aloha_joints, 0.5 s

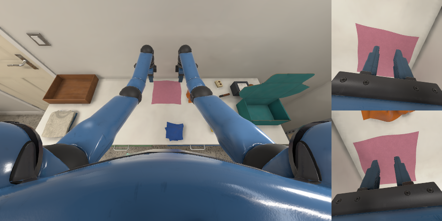R joints -9 53 44 0 -97 -81, 703 -113 179, 0 0 -100, -100 0 0, 33. L joints -10 53 44 0 -98 -80, 702 110 179, 0 0 -100, 100 0 0, 33. Torso joints 743. Base. Head 0 63. Camera 93 0 829, 46 0 -89, 0 -100 0
[-0.168, 0.925, 0.776, -0.001, -1.702, -1.405, 0.35, -0.162, 0.927, 0.770, 0.005, -1.700, -1.407, 0.35, 0.743, 0.000, 0.000, 0.000, 0.000, 1.098]

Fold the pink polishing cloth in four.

[-0.168, 0.923, 0.778, -0.001, -1.701, -1.405, 0.35, -0.162, 0.927, 0.771, 0.005, -1.701, -1.407, 0.35, 0.686, 0.000, 0.000, 0.000, 0.000, 1.098]
